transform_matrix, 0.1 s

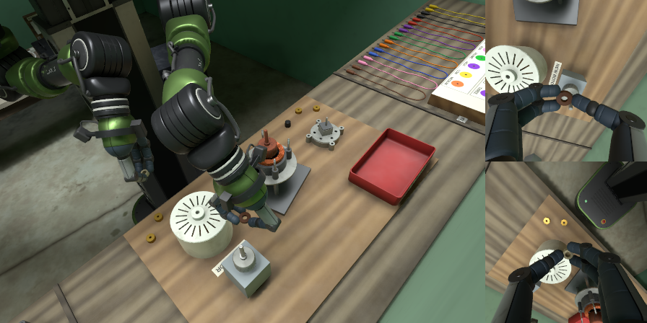R 374 -171 194, 0 0 -100, -76 66 0, 6, tips 0 -12 145, 12 10 146, -12 12 146. L 608 -98 170, -3 0 -100, 97 23 -3, 13, tips 0 15 129, 12 -16 130, -12 -14 130. Base. Camera 841 -254 658, -53 39 -75, 69 72 -11
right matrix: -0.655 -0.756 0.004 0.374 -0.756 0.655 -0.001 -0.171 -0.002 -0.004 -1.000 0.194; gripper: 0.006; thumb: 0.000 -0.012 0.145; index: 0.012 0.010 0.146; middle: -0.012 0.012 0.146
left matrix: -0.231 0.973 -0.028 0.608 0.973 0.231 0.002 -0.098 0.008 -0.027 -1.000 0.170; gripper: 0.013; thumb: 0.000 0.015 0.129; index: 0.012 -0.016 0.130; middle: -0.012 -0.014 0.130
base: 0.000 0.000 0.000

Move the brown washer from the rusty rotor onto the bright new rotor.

right matrix: -0.655 -0.756 0.004 0.374 -0.756 0.655 -0.001 -0.172 -0.002 -0.003 -1.000 0.194; gripper: 0.000; thumb: 0.000 -0.009 0.144; index: 0.012 0.006 0.145; middle: -0.012 0.007 0.145
left matrix: -0.171 0.985 -0.026 0.628 0.985 0.171 -0.004 -0.134 0.001 -0.026 -1.000 0.153; gripper: 0.000; thumb: 0.000 0.014 0.127; index: 0.012 -0.014 0.129; middle: -0.012 -0.012 0.129
